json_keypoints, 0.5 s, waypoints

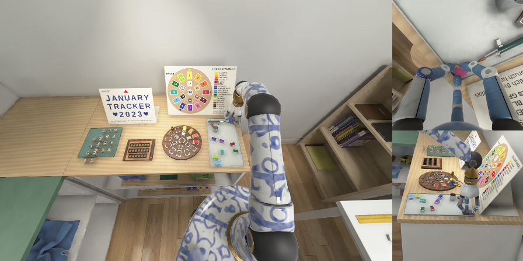R 624 189 22, 0 -1 -100, 60 80 -1, 19, tips 0 -16 146, 16 8 147, -16 9 147. Base. Camera 6 179 745, 52 22 -82, 39 -92 0
{"arm": {"points": [624.0, 190.2, 142.4, 612.1, 173.8, 22.5, 635.1, 204.6, 22.2], "thumb": [0.0, -15.8, 146.5], "index": [15.8, 8.0, 147.3], "middle": [-16.2, 8.5, 146.9]}, "base": [0.0, 0.0, 0.000]}

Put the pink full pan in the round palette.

{"arm": {"points": [623.5, 190.5, 152.5, 616.6, 181.0, 32.6, 629.4, 198.1, 32.4], "thumb": [0.0, -10.7, 142.8], "index": [4.9, 3.4, 141.6], "middle": [-5.9, 3.9, 142.4]}, "base": [0.1, 0.3, 0.000]}
